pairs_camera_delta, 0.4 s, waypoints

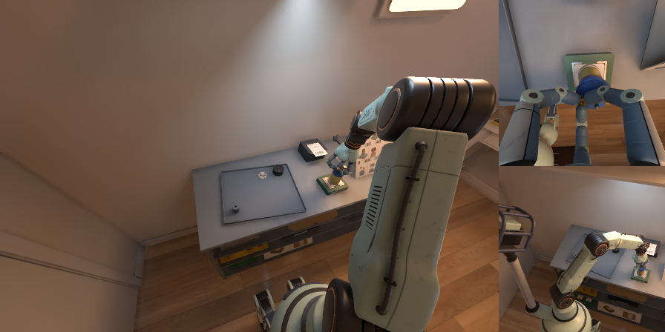R 408 17 771, 1 67 74, 96 19 -18, 9, tips 0 -12 131, 11 6 131, -12 7 131. Base. Camera 1515, 0 -67 -74

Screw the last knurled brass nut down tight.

position x=+0 y=+1 z=+1 rotation rx=+0.0 ry=-1.4 rz=-1.6 grip=-1 thumb thumb_x=+0 thumb_y=-1 thumb_z=+0 index index_x=+1 index_y=+0 index_z=+0 middle middle_x=-1 middle_y=+1 middle_z=+0 | base forward=+0 left=+0 turn_left=+0.0
